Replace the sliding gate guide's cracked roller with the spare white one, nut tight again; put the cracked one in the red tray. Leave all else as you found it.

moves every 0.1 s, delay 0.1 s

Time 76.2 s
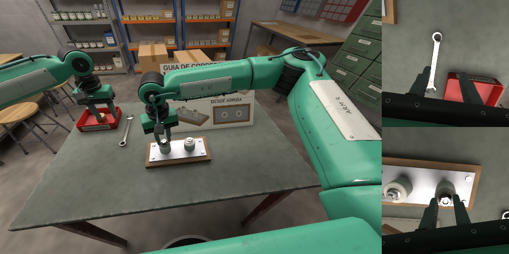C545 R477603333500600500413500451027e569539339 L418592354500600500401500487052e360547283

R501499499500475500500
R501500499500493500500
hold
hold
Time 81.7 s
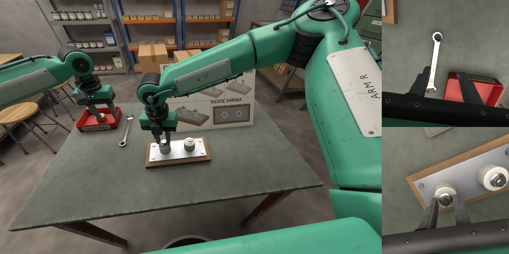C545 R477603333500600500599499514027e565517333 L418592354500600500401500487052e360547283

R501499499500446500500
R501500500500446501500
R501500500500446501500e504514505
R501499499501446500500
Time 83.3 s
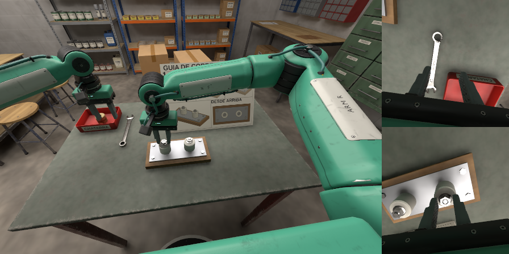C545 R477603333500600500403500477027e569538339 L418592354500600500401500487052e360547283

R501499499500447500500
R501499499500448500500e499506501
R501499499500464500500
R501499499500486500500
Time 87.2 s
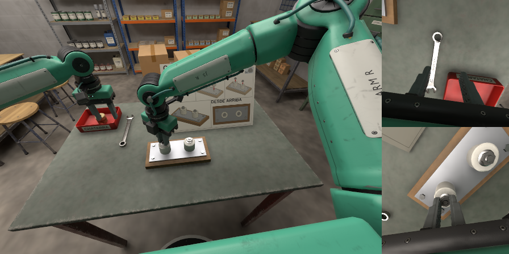C545 R477604333500600500581500441016e562511330 L418592354500600500401500487052e360547283

R500499499500535500500
R500499498500515500500
hold
hold
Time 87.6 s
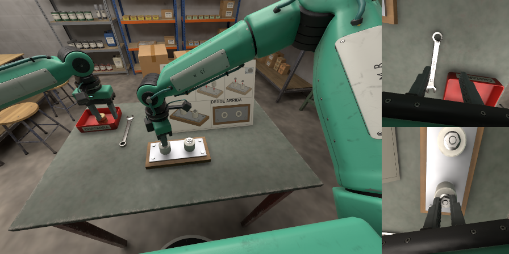C545 R477604333501600500540500408016e559505327 L418592354500600500401500487052e360547283

R501499499500500500500
hold
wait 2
R501499499500500500511
R501499499500499500500
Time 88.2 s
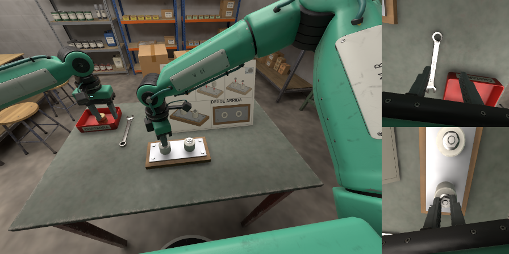C545 R477604333501600500539500408016e559505326 L418592354500600500401500487052e360547283

R500499499
R501500499500499501500
R501500499
R501499499500486500500
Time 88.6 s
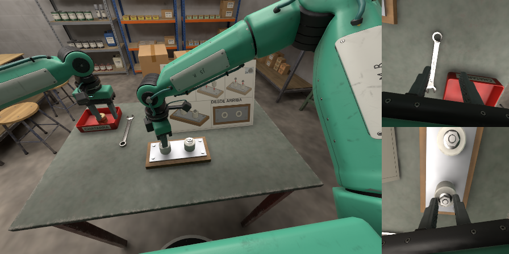C545 R477604333500600500541500409027e560506327 L418592354500600500401500487052e360547283

R501499499500464500500
R501499499500451500500
R502499500501447500500
R502499500501446500500
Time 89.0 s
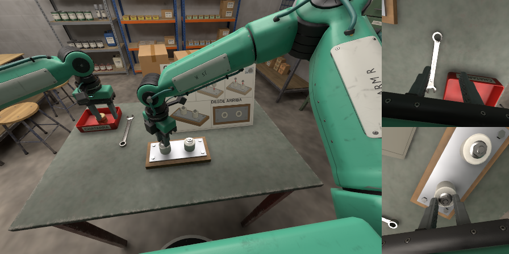C545 R477604333500600500582500443027e562510329 L418592354500600500401500487052e360547283

R501500499500446500500
R501499499500446501500e506518508
R501499499500446501500
R502499499501446500500
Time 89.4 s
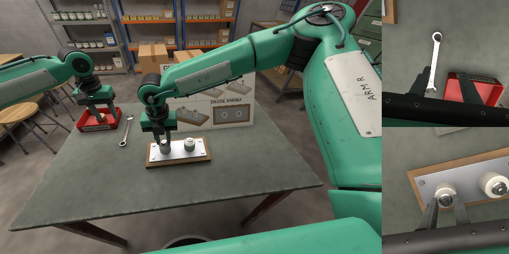C545 R477604333500600500598500519027e565518333 L418592354500600500401500487052e360547283

R501500499501446500500
R501499500501446500500e503514505
R501499499500446500500
R501499499500447500500
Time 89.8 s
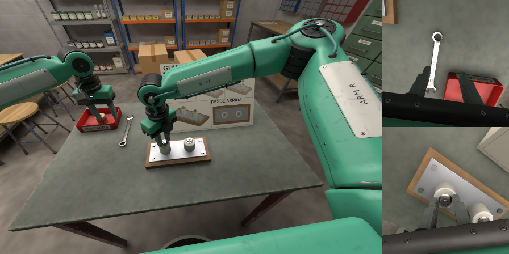C545 R477604333500600500554499584027e567524336 L418592354500600500401500487052e360547283

R502500499500446500500e503513504
R501499500500446501500
R501499499500446500500
R501500499500447500500
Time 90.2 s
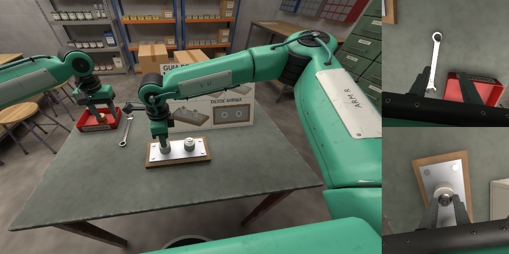C545 R477604333500600500476500597027e568530337 L418592354500600500401500487052e360547283

R501500499501446500500e501510503
R501499499501447501500
R501499499500446500500
R502500499500446500500
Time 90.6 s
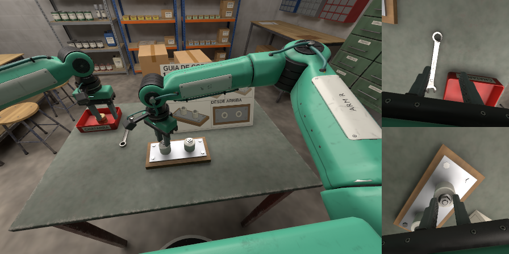C545 R477604333500600500414500550027e569534339 L418592354500600500401500487052e360547283

R501499500500446500500e502509502
R502499499500446500500
R501499499501447500500
R501499499501446500500
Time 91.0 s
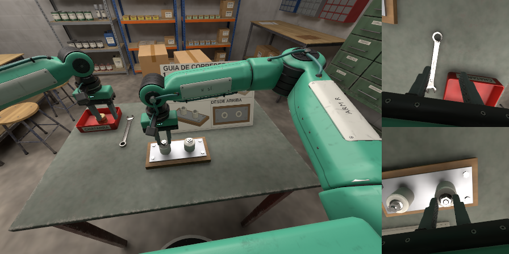C545 R477604333500600500404500473027e569539339 L418592354500600500401500487052e360547283

R501500499500446500500e499507501
R501499499500460500500
R501499499500482500500
R501499499500496500500
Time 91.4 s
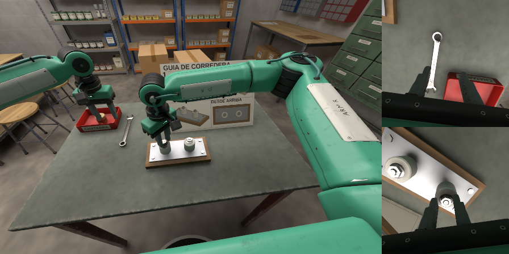C545 R477604333500600500441500420027e570541340 L418592354500600500401500487052e360547283

hold
R501499499500500500473
hold
hold
hold
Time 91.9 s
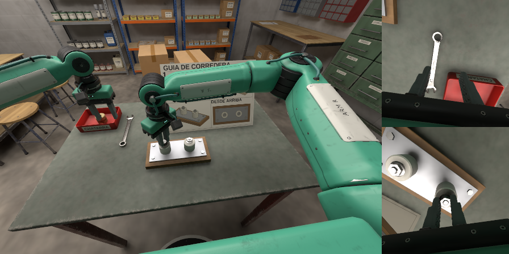C545 R477604333500600500442500419017e569541340 L418592354500600500401500487052e360547283

hold
R501499500501514500500
R501499500501536500500
R501499500500550500500
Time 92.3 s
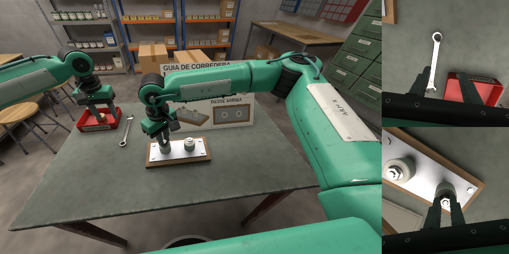C545 R477604333500600500430500428016e569541340 L418592354500600500401500487052e360547283

R501499500500554500500e499493499
R501499500500554500500
R501499500500555500500
R501499500500555500500e499490498
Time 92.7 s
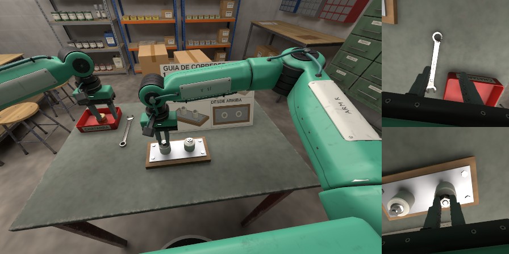C545 R477604333500600500400500499016e569538339 L418592354500600500401500487052e360547283

R501499500500555500500
R501499500500555500500
R501499500500555500500
R501499500500555500500e498489497
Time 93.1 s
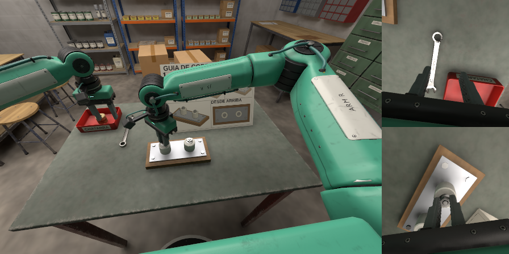C545 R477604333500600500438500579016e569534338 L418592354500600500401500487052e360547283

R501499500500555500500
R501499500500553500500
R501499500500554500500
R501499500500554500500e496489497
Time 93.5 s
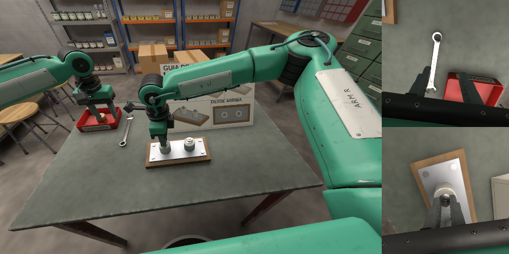C545 R477604333500600500504500600016e568530337 L418592354500600500401500487052e360547283

R501499499499554500500
R501499499499554500500e496487496
R501499499500554500500
R501499499500553500500
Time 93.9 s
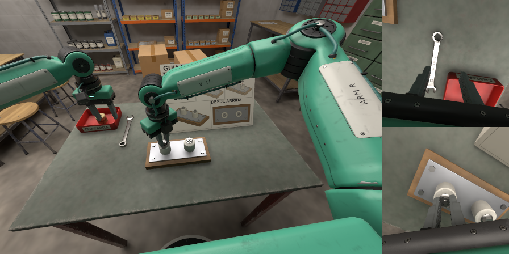C545 R477604333500600500581500558016e566523335 L418592354500600500401500487052e360547283

R501499499500554500500
R501499499500554500500e494486494
R500499499499554500500
R500499499499554500500
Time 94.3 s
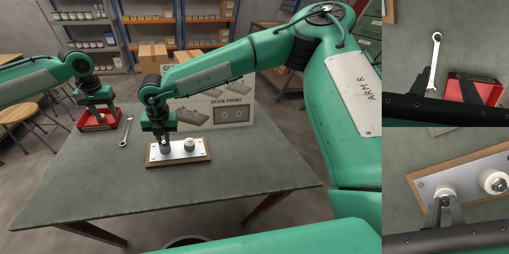C545 R477604333500600500600500492016e565518333 L418592354500600500401500487052e360547283

R500499499500554500500e492483492
R500499499500553500500
R500499499500553500500
R500499499500540500500
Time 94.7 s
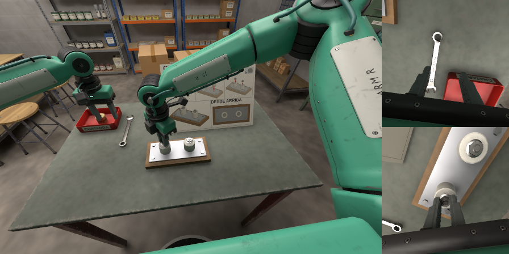C545 R477604333500600500563500422016e562511330 L418592354500600500401500487052e360547283

R500499499500518500500
hold
hold
R500499499500500500511
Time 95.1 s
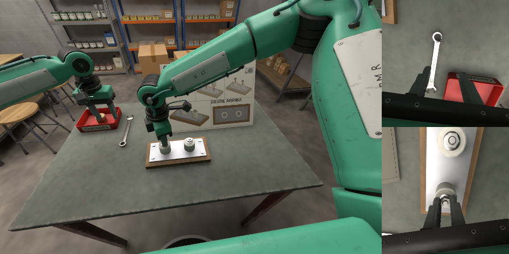C545 R477604333500600500540500409016e560507328 L418592354500600500401500487052e360547283

hold
hold
hold
R502499499500494501500
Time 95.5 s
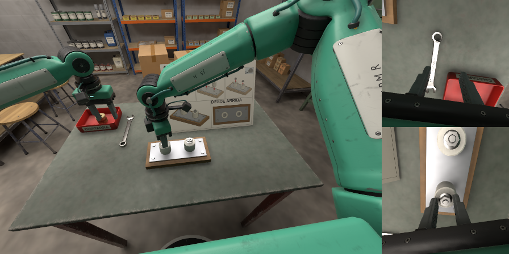C545 R477604333501600500540500408027e560507328 L418592354500600500401500487052e360547283

R502499499500475501500
R502499499500456500500
R502500499500448500500
R501500499501446500500
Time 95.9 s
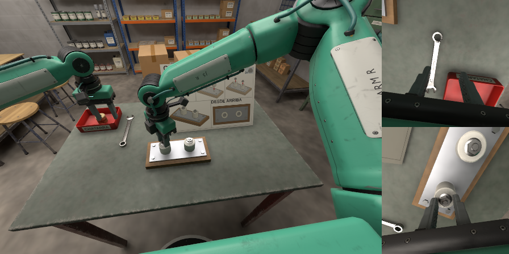C545 R477604333500600500576500435027e562511330 L418592354500600500401500487052e360547283

R501499499501446500500e504516507
R501499499500447500500
R501499500500446500500
R501500500501446501500
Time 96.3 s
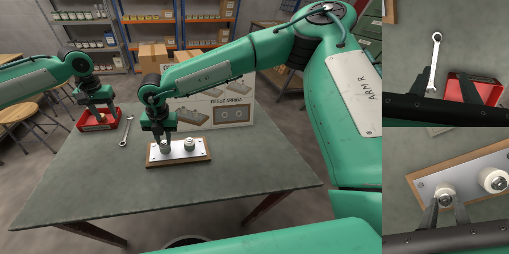C545 R477604333500600500600500509027e565518333 L418592354500600500401500487052e360547283

R501499499501446501500e504514506
R502499499501446500500
R501499499500446500500
R501500499500446500500
